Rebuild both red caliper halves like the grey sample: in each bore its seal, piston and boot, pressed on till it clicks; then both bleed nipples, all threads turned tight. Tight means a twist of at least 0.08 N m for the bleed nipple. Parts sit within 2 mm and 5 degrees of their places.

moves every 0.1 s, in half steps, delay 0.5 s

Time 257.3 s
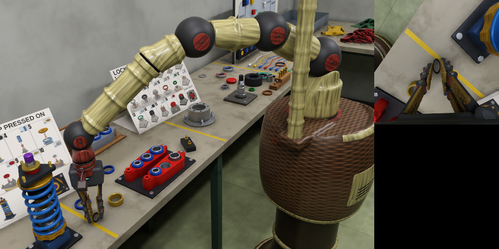C529 R421689461499600499401498483018e507563493

hold
hold
R518470498500508500500
R536448497500516500500
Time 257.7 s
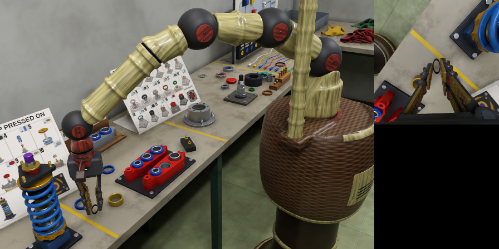C529 R421684461499600500401499484018e508560494

R554434511500522500500
R571442536500526500500
R573460561500528500500
R569482577501528497500
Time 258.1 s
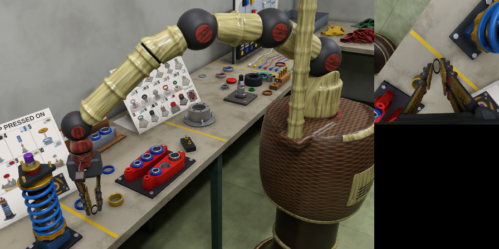C529 R423682461499600500401499486018e509558494

R565496582501528497500
R565498582501528497500
R568496583501528497500
R568496583500528500500
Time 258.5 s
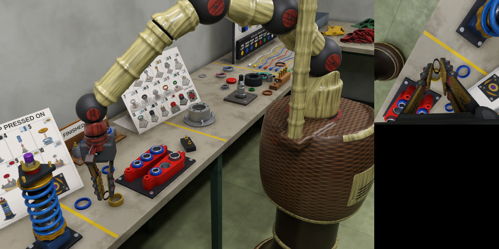C529 R436670468497600499400497504018e518539498

R566496584500528500500
R566496584502526499500
R566498584502526499500
R564502580502528499500
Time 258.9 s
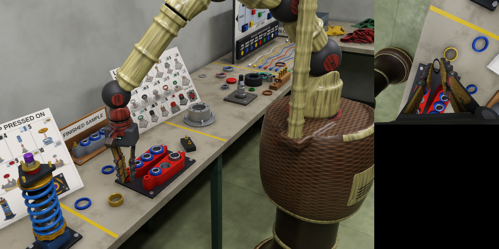C529 R450670486499600499403499525018e525529507

R554512568502524499500
R540518550502518499500
R525518529502512499500
R509510511
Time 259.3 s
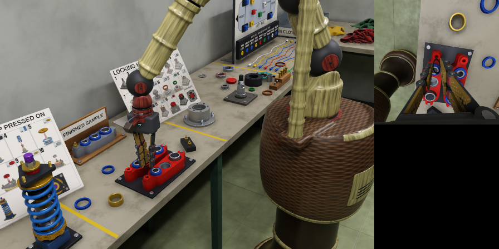C529 R464670505498600499411499545018e533521517

R506504501
R504500500500500500500
hold
hold
